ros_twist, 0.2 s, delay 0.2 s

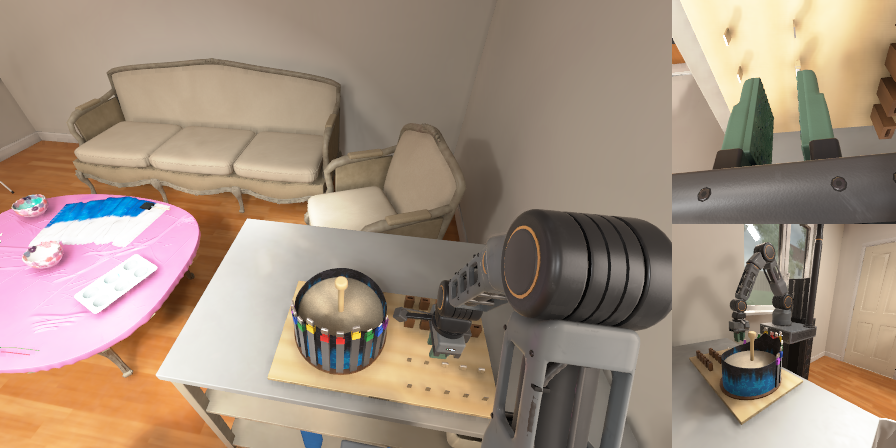R 405 4 884, 0 1 -100, 100 6 0, 20. Base. Camera 23 180 1574, 74 12 -66, 16 -99 0

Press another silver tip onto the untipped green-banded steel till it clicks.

twist: {linear: {x: 0.013, y: -0.061, z: -0.085}, angular: {x: 0.01, y: 0.01, z: -0.07}}
gripper: {position: 0.020}
cmd_vel: {linear: {x: 0.000, y: 0.000}, angular: {z: 0.00}}
